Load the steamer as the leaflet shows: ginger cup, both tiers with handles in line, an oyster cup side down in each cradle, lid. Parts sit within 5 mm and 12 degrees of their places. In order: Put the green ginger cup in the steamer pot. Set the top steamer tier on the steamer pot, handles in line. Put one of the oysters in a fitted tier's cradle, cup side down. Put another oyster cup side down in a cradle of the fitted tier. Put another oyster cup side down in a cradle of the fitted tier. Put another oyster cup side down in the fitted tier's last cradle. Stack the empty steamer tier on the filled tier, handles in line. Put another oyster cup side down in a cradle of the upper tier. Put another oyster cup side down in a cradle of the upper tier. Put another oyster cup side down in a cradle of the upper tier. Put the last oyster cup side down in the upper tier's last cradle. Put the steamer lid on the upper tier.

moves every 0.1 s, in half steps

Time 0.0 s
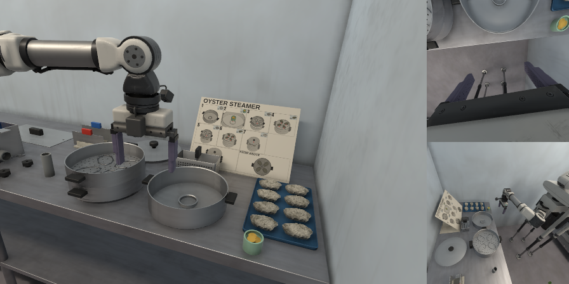C522 R465565373499600502598501482110e376513367

hold
B504499501
B514497502
B529493504
B543490507
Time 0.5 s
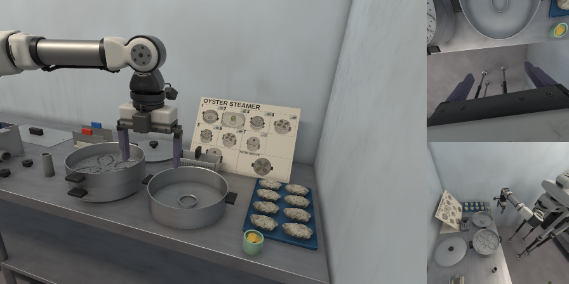C522 R468565379500600502599501483110e378513372

B554487509
B561486510
B563485510
B561486509
B555487508
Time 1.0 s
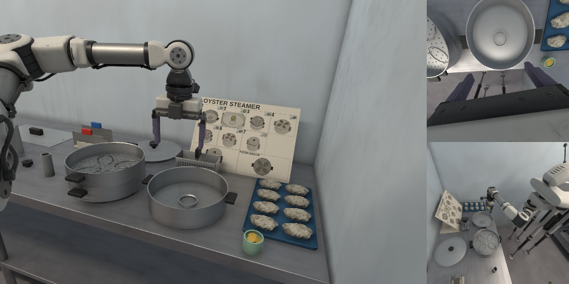C522 R480565409499600502599501486110e390513397

B546490507
B533492506
B518496503
hold
hold
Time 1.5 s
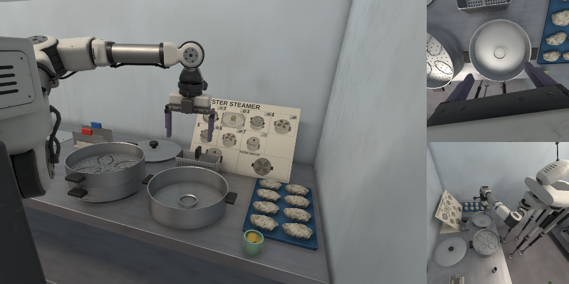C522 R484565420499600502599501487110e396514410

hold
hold
hold
hold
hold
R508504492504510500464
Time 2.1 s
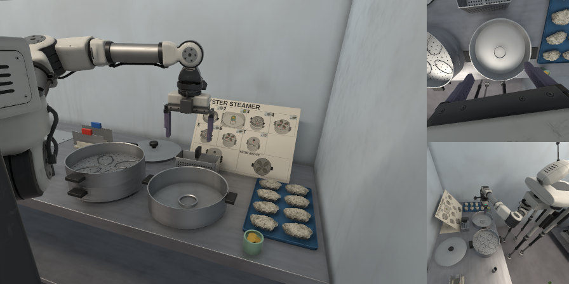C522 R484565420499600502599501487110e396513410

R517508485508522498500
R529512473512534497500
R536516466516542495500
R542520460518548493500
R546522458518552491500
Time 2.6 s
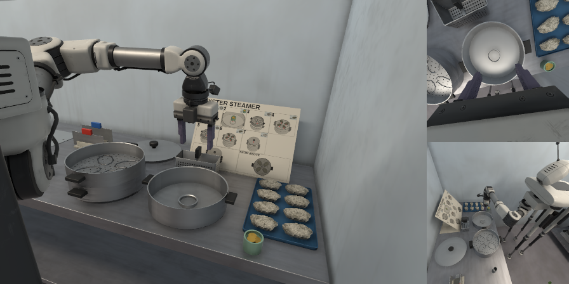C522 R490568414504599511593501463074e399514411

R546524456517554489500
R546526456517554487500
R548528454515554487500
R548530454513554485500
R548532452511552483500
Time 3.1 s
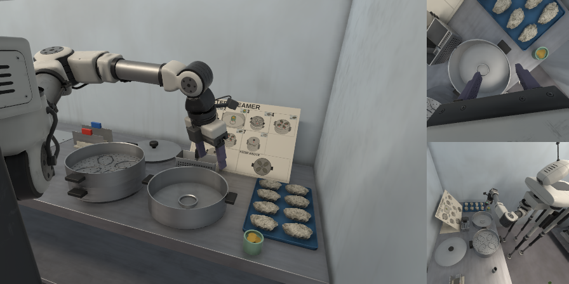C522 R503575402524595520562501422074e403520415

R548534452511552483500
R548534450509554480500e507558514
R547536448507554480500
R547538448505554480500
R547540448503552480500
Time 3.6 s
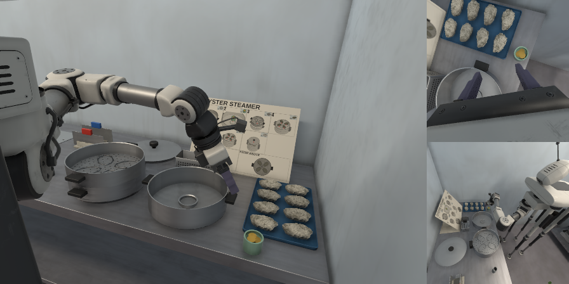C522 R515584389547588510520501402074e405534418

R547542448501552480500
R545542446499552480500
R541540450497550480500
R536538456497544482500
R526530465497534488500
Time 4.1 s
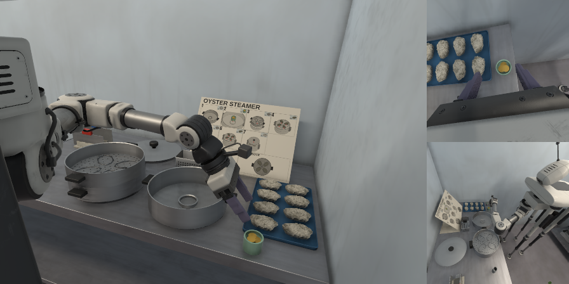C522 R527594376561578485476500403074e408550419

R517520475496524492500
R509510486498512496500
hold
hold
R500500502500500500500
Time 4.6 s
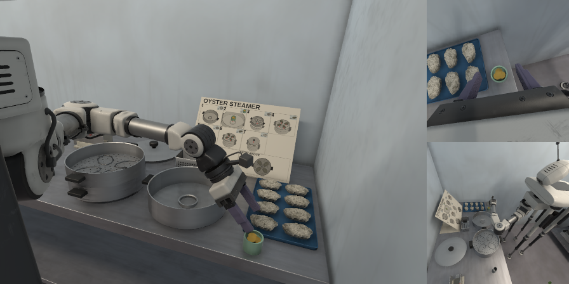C522 R529597373561576477466500406074e409553419

hold
hold
R506524498
R514548499
R518564499
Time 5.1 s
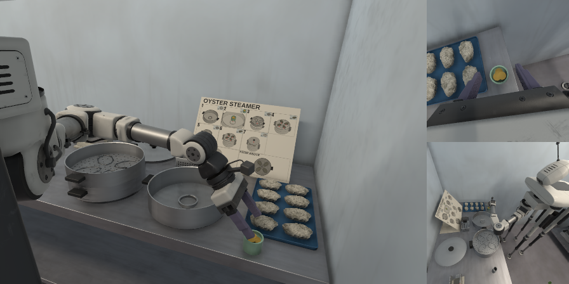C522 R531603373561576477465500406074e411556419

R514564499
R508554498
R502542500500500500471
R500524500
R498512500
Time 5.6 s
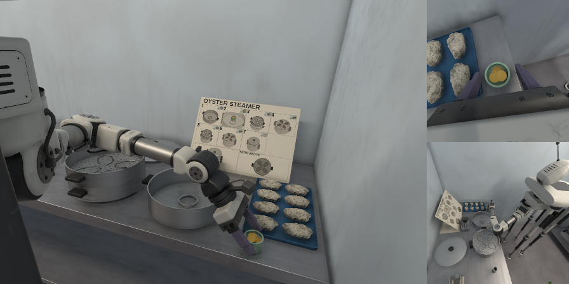C522 R532614373562575477465500406074e413563418

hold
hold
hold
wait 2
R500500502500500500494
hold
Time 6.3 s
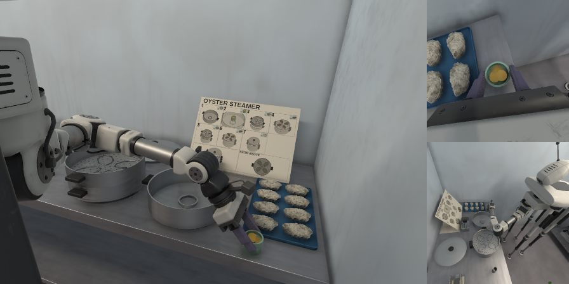C522 R532614373562575477465500406050e412563418

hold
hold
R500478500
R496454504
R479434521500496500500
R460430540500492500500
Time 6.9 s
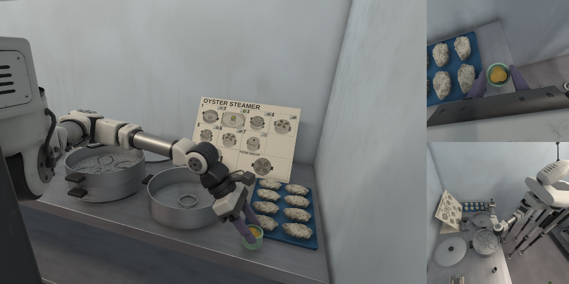C522 R531606374562576478466500406050e410559419

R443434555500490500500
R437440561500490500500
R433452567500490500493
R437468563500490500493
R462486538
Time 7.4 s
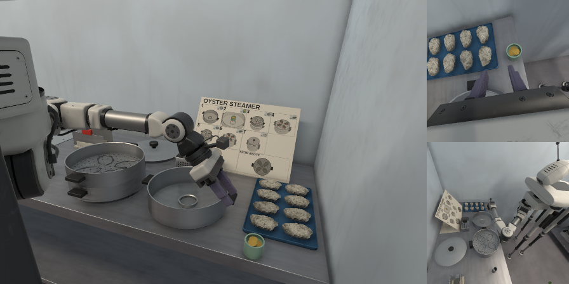C522 R515593390564575484475500403044e389550413

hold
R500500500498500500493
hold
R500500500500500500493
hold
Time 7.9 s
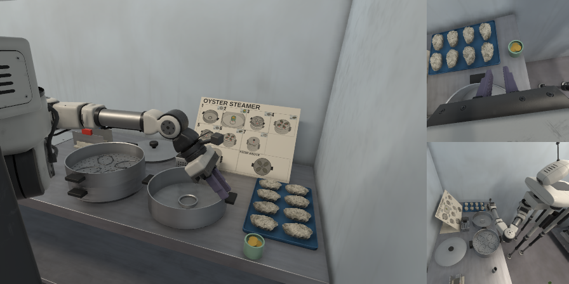C522 R513592391564575484476500403023e387550412

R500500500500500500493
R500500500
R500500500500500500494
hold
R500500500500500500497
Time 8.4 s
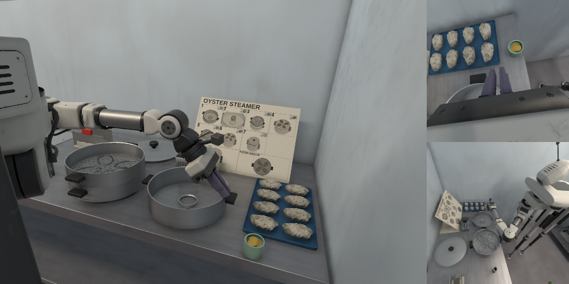C522 R513592391564575484476500403009e387550412

hold
R500500500500500500497
R504500492500502500540
R517498477500504500540
R532500460500506500540
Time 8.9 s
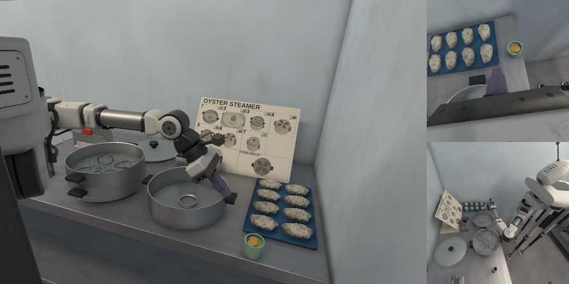C522 R515592389564575483475500403000e389550413

R545504442500508500540
R551510432500510500540
R551514432500510500540
R545518442500508500540
R532518456500506500528
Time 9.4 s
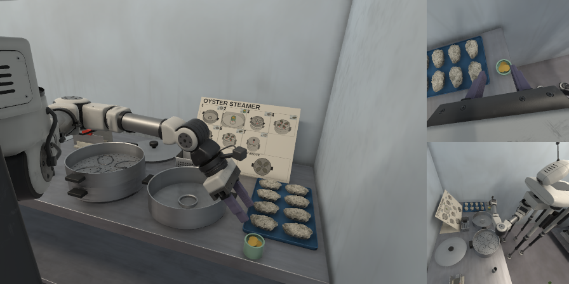C522 R527595374562575478467500405061e406551419

R521512471500504500500
hold
hold
hold
R506524496
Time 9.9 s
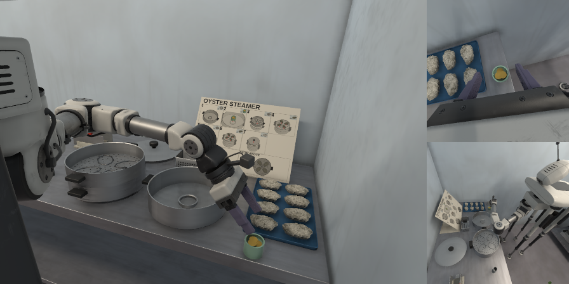C522 R529596371561576477466500406074e411552419

R512550495
R516568493502502500500
R514568495
R508558496
R502544498500500500470
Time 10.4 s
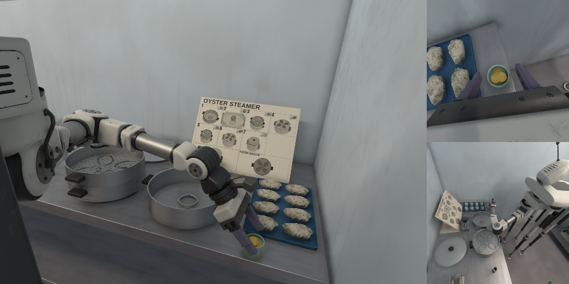C522 R532610369561576477465500406074e415560419

R500526500
R500512502
hold
R498500500
hold
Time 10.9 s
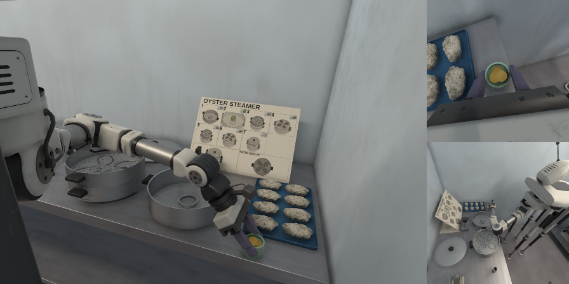C522 R533614369561576477465500406050e414563419

hold
hold
R500500500500500500493
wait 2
R500476502
R494452508500498500500
R477436525500496498500
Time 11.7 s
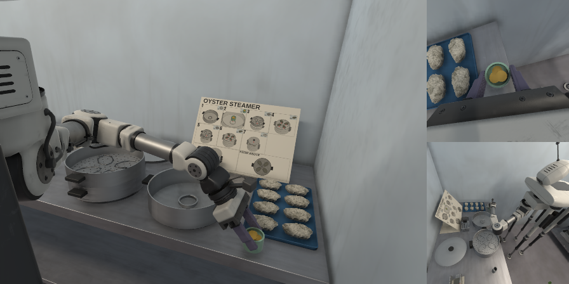C522 R532610370561576478465500406050e414560419

R458432546500492498500
R443434561500490500500
R437440567500490500500
R432452571500490500500
R428464577500488500500
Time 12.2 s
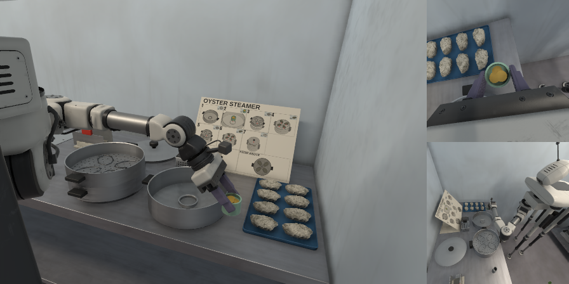C522 R516594386564575483474501403050e393550415

R426474578500488500500
R424482580498488500500
R424490580500486500500
R424500580500486502500
R426508576500488502500
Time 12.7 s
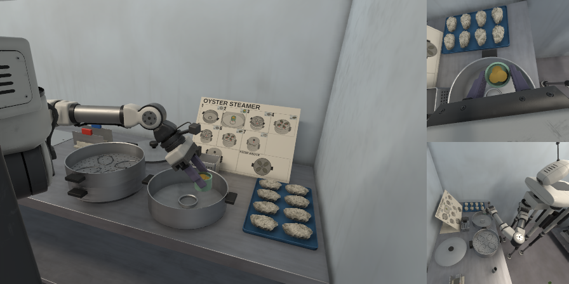C522 R497591406565575490485500401050e371549402

R432512571500490500500
R447514555500492500500
R462512540500494500500
R481508521
hold
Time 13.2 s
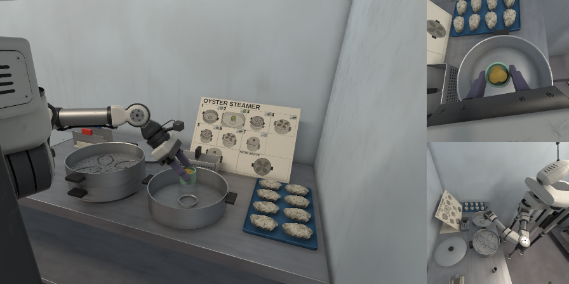C522 R487593417566575494490500400050e363552394

hold
hold
hold
R500522500
R502546500
R502562502500498500500
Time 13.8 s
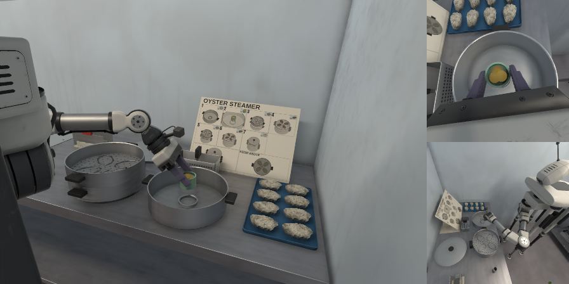C522 R487599417566575494490500400050e363554394

R502564502
R502558500
R502550500
R500538500
R498528500500500502519
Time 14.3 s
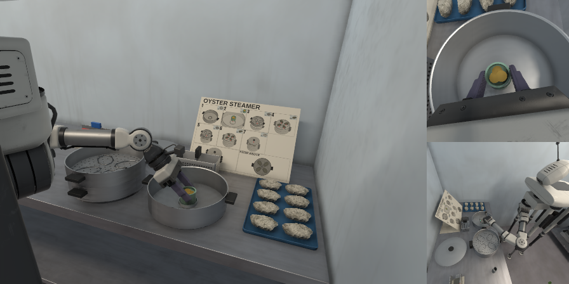C522 R488612417566575494491500400050e364561394

R498516500
R500508500
hold
hold
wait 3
R500474500
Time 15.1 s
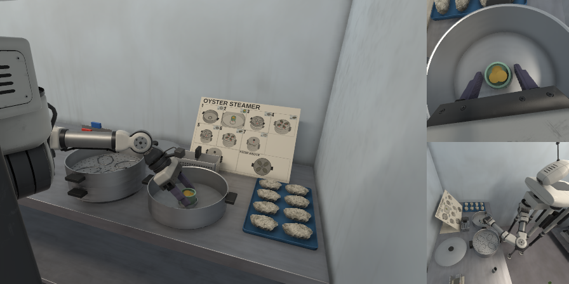C522 R488614417565576494491500400069e364561394

R498444500
R490414506500498500500
R475404513500492500500
R447414523500482504500e462456466
R416434536500472506462e451460446
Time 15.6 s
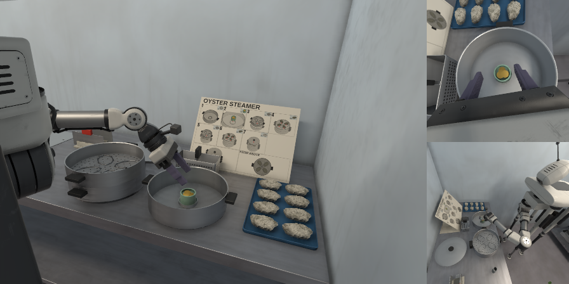C522 R482595420564576498497500400069e360551391

R398452545500466508500e441458431
R392462547500464508500
R390470547498464508500
R386476546498464510500
R384486546498464510500
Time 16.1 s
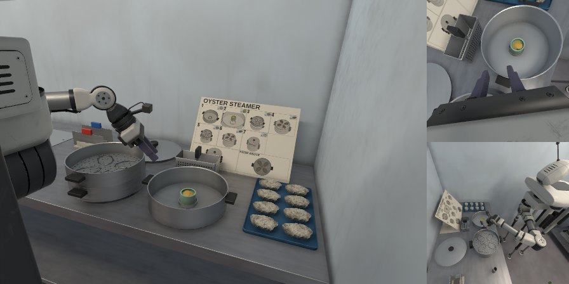C522 R455585431556581516528500404032e346542373

R383490548498464510500
R383494548496462508500
R384498546496462508500
R384500544496462508500
R384500544496464510500
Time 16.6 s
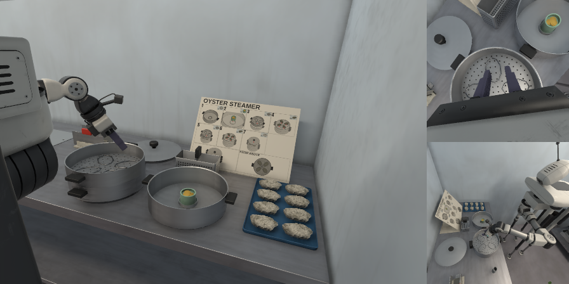C522 R425584443543585530557500418031e341536359

R384500546494462508500
R384502544494462508500
R386502542494464508500
R392500539494466506500
R414500532496472504500
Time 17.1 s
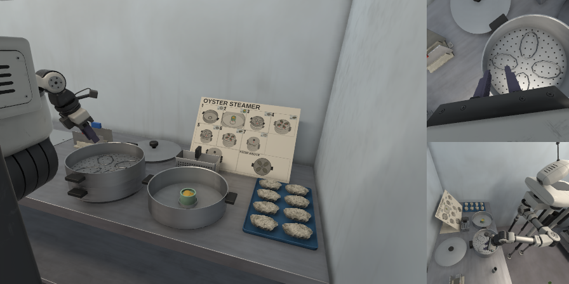C522 R399584453528589535578500438031e340532353

R439502523496480504500
R467500512498490504500
hold
hold
hold
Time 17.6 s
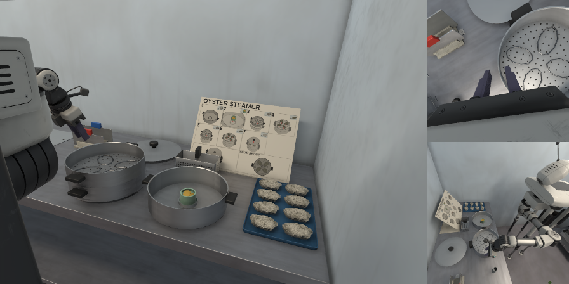C522 R388584457522591536585500448031e340530353

hold
R502524504
R504548506
R506566508
R506564506500498500500
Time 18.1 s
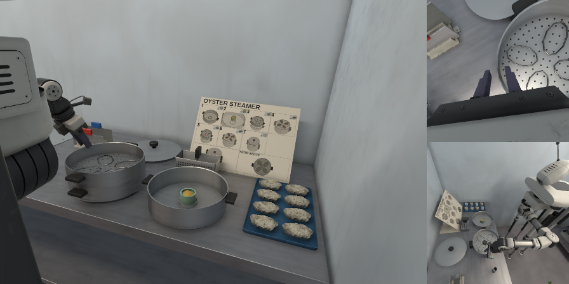C522 R389594458522591536585500447031e340534355

R502554504
R500540500500500500469
R500524500
R500512500
hold
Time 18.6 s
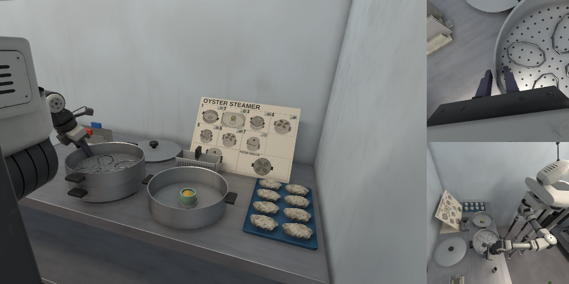C522 R389601459522591536585500448018e340538356

hold
R500500500
hold
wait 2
R500476500
R504452500
